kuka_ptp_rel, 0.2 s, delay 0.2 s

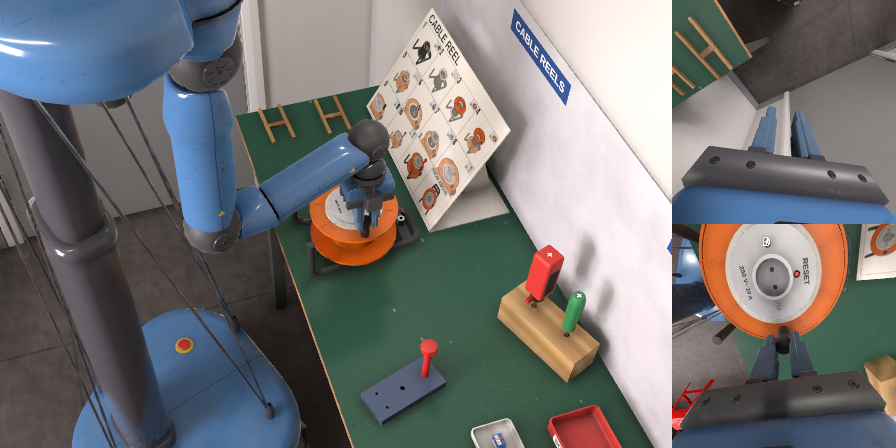R joints 5 -10 113 0 -103 104, 370 -243 150, 0 0 -100, 94 -33 0, 20. L joints 33 -5 118 0 -104 -1, 371 402 207, 13 8 -99, -53 85 0, 24. Torso joints 837. Base. Camera -367 -1112 1496, 39 51 -77, 80 -61 0

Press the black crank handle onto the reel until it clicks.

R: PTP_REL {A1 0.03, A2 0.25, A3 -1.22, A4 0.07, A5 0.68, A6 0.03}
R: GRIP(0.2)
L: PTP_REL {A1 -0.14, A2 0.14, A3 -0.15, A4 -0.07, A5 -0.04, A6 0.12}
